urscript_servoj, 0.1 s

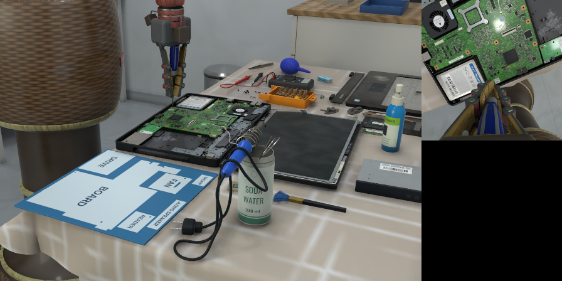R joints 28 30 27 124 0 -1 17, 349 -167 62, 0 0 -100, -71 -70 0, 11. Torso joints 263. Base. Camera 416 -1443 457, 2 92 -39, 100 -2 1
servoj([0.4837, 0.5184, 0.4776, 2.1596, 0.0061, -0.0168, 0.3030])
rq_move(235)
set_torso([0.263])
set_base([0.000, 0.000, 0.0000])

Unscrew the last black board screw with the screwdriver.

servoj([0.4832, 0.4709, 0.5586, 2.1106, -0.2401, -0.0005, 0.0260])
rq_move(252)
set_base([0.000, 0.000, 0.0001])
